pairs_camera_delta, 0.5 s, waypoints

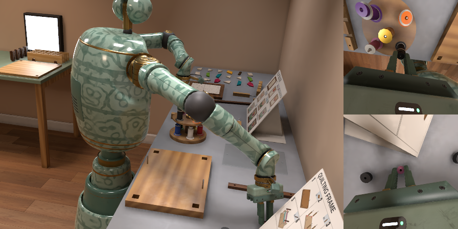R 308 349 1202, 3 99 10, -94 6 -33, 19. L 41 -41 1717, -7 92 38, -27 35 -90, 19. Base. Camera 778, 6 -92 -38

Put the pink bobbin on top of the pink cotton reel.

R: position x=+0 y=+0 z=+0 rotation rx=+0.1 ry=+0.0 rz=-0.3 grip=-4 | L: position x=+0 y=+4 z=+2 rotation rx=+0.0 ry=+0.0 rz=-0.1 grip=+14 | base forward=+0 left=+0 turn_left=+0.0
